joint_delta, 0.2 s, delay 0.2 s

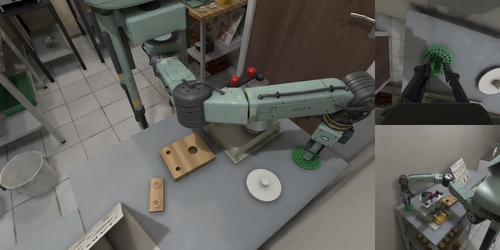R joints 19 106 -88 80 105 -94 43, 765 222 43, 0 0 -100, 32 -95 0, 28. Torso joints 596. Base. Camera 868 -249 609, -56 27 -78, 50 86 -6

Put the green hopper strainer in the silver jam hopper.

R501502493503503508500472
